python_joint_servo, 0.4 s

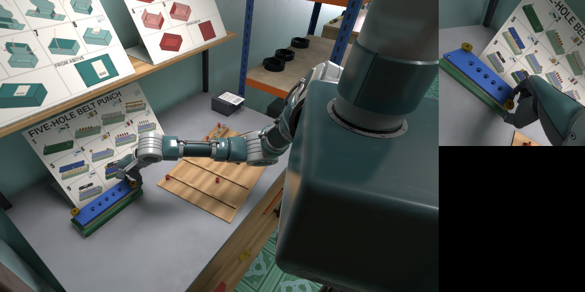R joints 18 28 -27 95 10 -70 42, 570 -199 66, 0 1 -100, 97 -23 0, 22, tips 15 21 124, 15 72 125, 7 43 74, -10 41 66, -21 40 59. Torso joints 813. Base. Camera 141 265 736, 20 -73 -66, -96 -29 3
arm.servo_j([0.318, 0.497, -0.465, 1.660, 0.170, -1.221, 0.728])
arm.gripper.move(0.022)
arm.move_thumb(0.015, 0.021, 0.124)
arm.move_index(0.015, 0.072, 0.125)
arm.move_middle(0.007, 0.043, 0.074)
arm.move_ring(-0.010, 0.041, 0.066)
arm.move_little(-0.021, 0.040, 0.059)
torso.move(0.813)
base.move(0.000, 0.000, 0.000)

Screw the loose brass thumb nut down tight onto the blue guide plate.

arm.servo_j([0.318, 0.495, -0.462, 1.658, 0.169, -1.222, 0.732])
arm.gripper.move(0.014)
arm.move_thumb(0.015, 0.026, 0.124)
arm.move_index(0.015, 0.067, 0.125)
arm.move_middle(0.007, 0.044, 0.074)
